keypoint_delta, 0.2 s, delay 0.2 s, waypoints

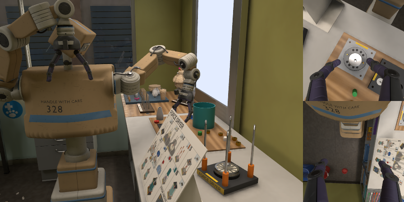R -302 150 934, 0 100 0, 99 0 17, 126, tips 0 -74 146, 0 74 147. L 142 429 1268, -27 93 -25, -65 1 76, 66, tips 0 42 146, 0 -41 146. Base. Camera 576, 0 26 97, 100 2 0

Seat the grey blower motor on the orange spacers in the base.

R501500499500500500500499500 L499514503501500496497501504t500499500i500499500 B500500500
